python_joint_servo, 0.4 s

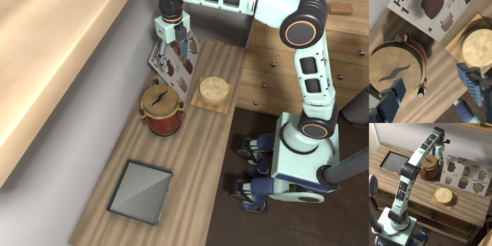R joints 11 25 3 68 -1 87 26, 559 -84 340, -1 0 -100, -56 -83 0, 88. Torso joints 280. Base. Camera 344 481 950, 15 -46 -88, -96 -28 -2
arm.servo_j([0.188, 0.444, 0.048, 1.184, -0.021, 1.520, 0.452])
arm.gripper.move(0.088)
torso.move(0.280)
base.move(0.000, 0.000, 0.000)

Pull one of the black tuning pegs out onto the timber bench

arm.servo_j([0.122, 0.688, -0.014, 0.933, 0.010, 1.514, 0.811])
arm.gripper.move(0.036)
